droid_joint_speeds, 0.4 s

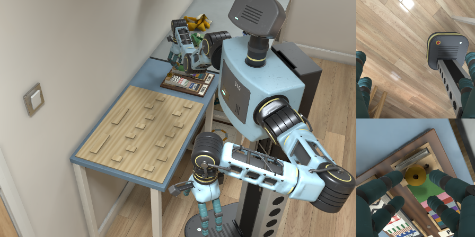R joints 2 37 98 62 -7 -98 64, 39 -724 68, 0 0 -100, -95 -31 0, 30, tips 18 -23 131, 19 24 131, -19 23 131, -19 -23 131. L joints 151 79 -130 113 107 -105 122, 384 369 397, 0 0 -100, 0 -100 0, 112, tips 19 66 131, 19 -66 131, -19 -66 131, -19 66 131. Torso joints 788. Base. Camera 676 936 1288, -27 -69 -67, -94 35 2

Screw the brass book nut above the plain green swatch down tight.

[-0.42, 0.11, -0.21, -0.23, 0.54, 0.10, -1.84, 0.73, 0.000, 0.000, 0.000, 0.000, 0.000, 0.000, 0.000, 0.000, 0.000, 0.000, 0.000, 0.000, 0.00, 0.00, 0.00, 0.00, 0.00, 0.00, 0.00, 0.00, 0.000, 0.000, 0.000, 0.000, 0.000, 0.000, 0.000, 0.000, 0.000, 0.000, 0.000, 0.000, 0.000, 0.000, 0.000, 0.000]
